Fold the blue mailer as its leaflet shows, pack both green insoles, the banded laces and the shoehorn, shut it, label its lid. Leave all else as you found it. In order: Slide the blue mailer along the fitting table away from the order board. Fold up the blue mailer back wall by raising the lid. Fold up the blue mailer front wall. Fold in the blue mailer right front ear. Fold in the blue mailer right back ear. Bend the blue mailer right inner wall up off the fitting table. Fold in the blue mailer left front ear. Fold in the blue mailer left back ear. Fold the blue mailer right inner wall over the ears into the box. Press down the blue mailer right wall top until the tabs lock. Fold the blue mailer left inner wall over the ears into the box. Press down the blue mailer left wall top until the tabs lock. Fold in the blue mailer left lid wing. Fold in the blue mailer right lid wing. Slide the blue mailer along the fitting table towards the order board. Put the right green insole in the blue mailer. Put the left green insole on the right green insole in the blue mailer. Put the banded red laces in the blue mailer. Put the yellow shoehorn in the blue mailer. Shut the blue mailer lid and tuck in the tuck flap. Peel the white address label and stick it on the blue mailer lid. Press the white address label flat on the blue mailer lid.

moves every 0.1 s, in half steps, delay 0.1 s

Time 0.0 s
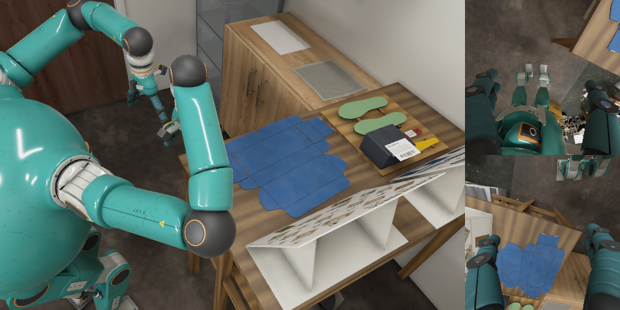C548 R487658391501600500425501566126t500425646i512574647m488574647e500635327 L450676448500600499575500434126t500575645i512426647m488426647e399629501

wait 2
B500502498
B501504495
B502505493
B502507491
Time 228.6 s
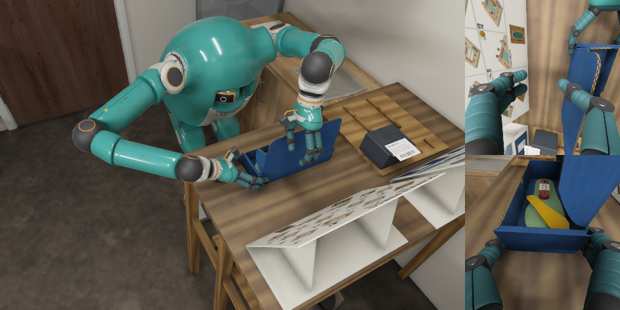C548 R531708422579547540550490414103t500439646i512560647m488558647e414677422 L556666404501598479456519588046t500532645i512469646m488469647e582635481

L463512572
L463524570504500502500
L465534566506500504500t500501501
L467542560508502504500t500502501e528512510
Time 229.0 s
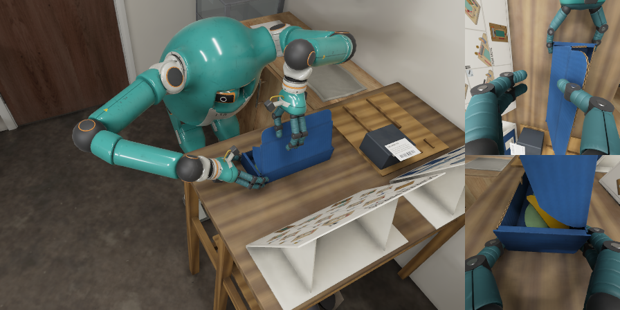C548 R531708422579547540550489414102t500439646i512559647m488558647e414677422 L549668419501598479455520587045t500531645i512469646m488469647e593635485

L471552556512502506500
L475558550512500506500t500504501
Ri500489502m500491501 L477564544510500506500t500506501
L478566538504500502500
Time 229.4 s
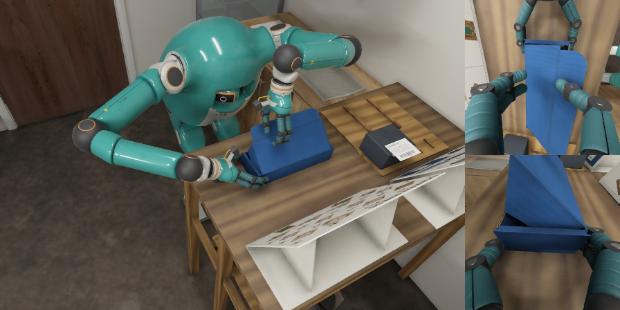C548 R531708422579547540550489414102t500439646i512559647m488558647e414677422 L542679431498599485455512589043t500529645i512469646m488469647e599639487

L482568532492500496500t500507501
Rt500516502i500488501m500490501 L486564526480500490500
Rt500517502i500486501m500488501 L490550518472500484500t500506501
Rt500518501m500487501 L494534512466500482500e502488506
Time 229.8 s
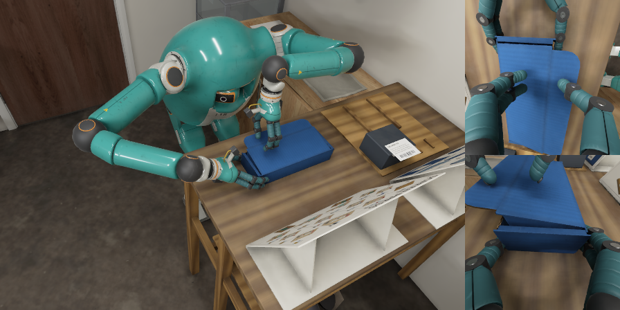C548 R531708422579547540550490414103t500439646i512560647m488558647e414677422 L538692438500598480456518588047t500533646i512469646m488469647e602645487

L498522506466500482500e496484504
L500522502472500486500e494492500
L502520496484500492500t500505501
Rt500516501m500487501 L504516494494500496500
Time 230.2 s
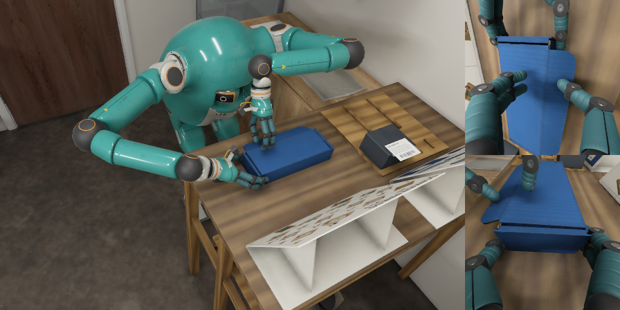C548 R531708422579547540550489414102t500440646i512560647m488558647e414677422 L537696440511590458459543581045t500531645i512469646m488469647e602642488

Lt500507502
Rt500515502i500487501m500488501
Rm500489501 L504510494500500500500t500513502i500495500m500495500
Rt500514502 L504504492506500502500t500524501i500486500m500487500
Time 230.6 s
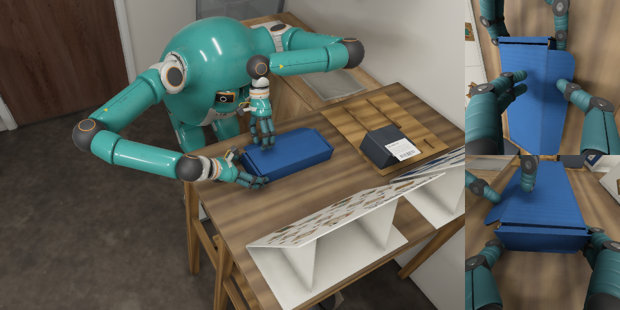C548 R531708422579547540550489414102t500440646i512560647m488558647e414677422 L537696440512589456460545580044t500530644i512469646m488469647e602642488

L504496492514498506500t500536499i500478500m500479500
L504490494518498510500t500543495i500474500m500474500
L504482494520500512500t500534493
L502476492522500512500t500514497
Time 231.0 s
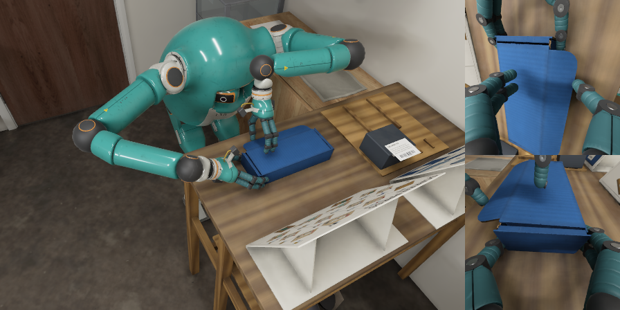C548 R531708422579547540550490414102t500439646i512560647m488558647e414677422 L538696440508593465457535583095t500562645i512450647m488450647e603643488

L502478488520500510500t500493503
L500482486516500508500t500485505m500498500
L500488488510500504500t500487504m500499500
L500494494504500502500t500493501m500501500
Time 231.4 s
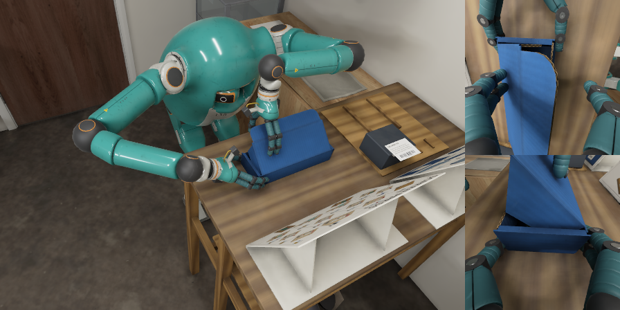C548 R531708422578547540550490414102t500439646i512560647m488558647e414677422 L538691438500598479455519587113t500569644i512439647m488439647e602643487

Lm500501500
hold
hold
L508494484
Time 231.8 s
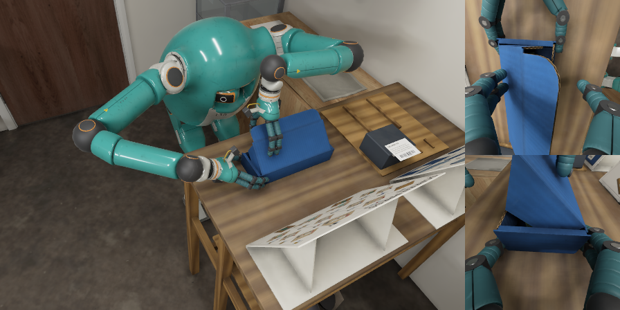C548 R531708422578547540550490414102t500439646i512560647m488558647e414677422 L538690437500598481455517588106t500562645i512439647m488439647e601643487

L514490470
L518494466502500500500
L518502464506500502500
L518512466510500504500
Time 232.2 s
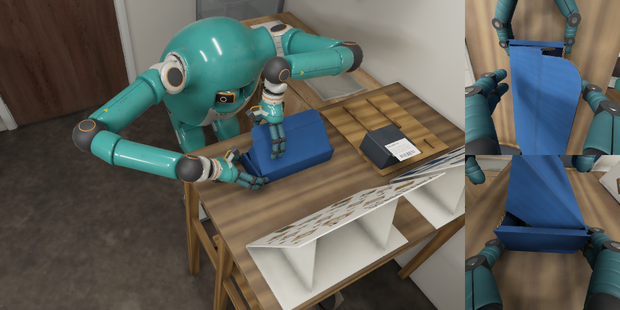C548 R531708422579547540550490414102t500439646i512560647m488558647e414677422 L540689432499598481455517588106t500562645i512439647m488439647e601644486

L518520468510500506500
L520526466510500506500e494518490
Rt500514501i500482502m500485502 L522530460t500496502e490516488
Rt500515501i500475503m500480502 L525528454e490512490
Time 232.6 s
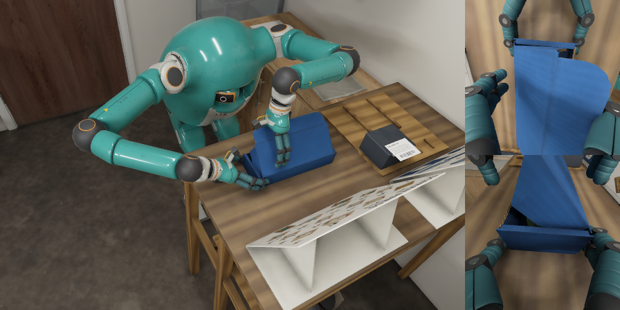C548 R531708421579547539549491413104t500442647i512565645m488561646e414677422 L543691427495599489455508589111t500567644i512439647m488439647e599647484

Rt500518500i500469503m500476502 L525526454496498496500t500492503e490510490
Rt500521500i500468502m500473501 L522514460492498494500t500492503e494510494
Rt500522500i500469502 L518504466488500494500t500493502e498504498
Rt500523500 L518500470486500492500
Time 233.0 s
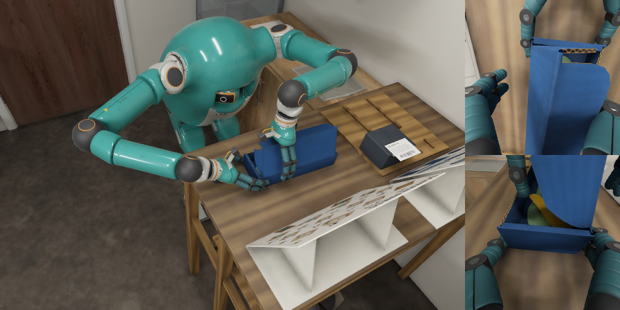C548 R531708421579547539548491413103t500442646i512564646m488561646e414677422 L547694418497599487455510589106t500563645i512439647m488439647e597648482

Rt500522500i500472502m500476502 L516498474486500492500
Rt500520500i500474502m500478502 L510502484490500496500
Rt500519501i500476502m500479502 Lt500499500
Rt500517501i500477502m500480502
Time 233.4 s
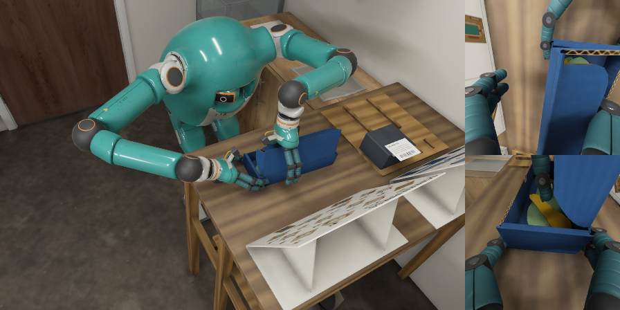C548 R531708421579547539548491413102t500442646i512563646m488560646e414677422 L550694413501598478456520588103t500559646i512439647m488439647e597648482

Ri500478502m500481502 L504502498t500501500
Rt500516501m500482502
Rt500515501i500479502
L502502502i500504500m500504500
L496500514498500498500t500500499i500512500m500512500
L490496528
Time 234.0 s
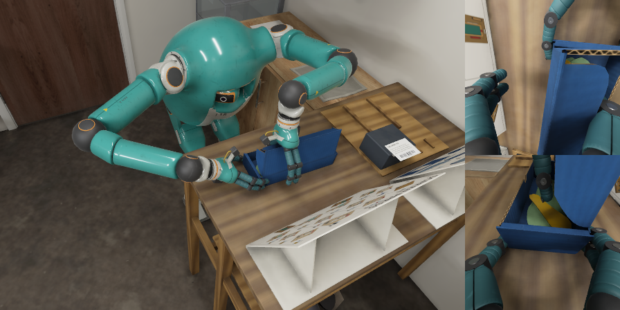C548 R531708421579547539548490413102t500441646i512562646m488560647e414677422 L550694413501598478456520587104t500561646i512440647m488439647e597648482

L486492538496500498500i500512500m500512500
L485490544i500512500m500512500
L483488544496500498500i500512500m500512500
Ri500481502m500484502 L481488544496500498500i500512500m500512500
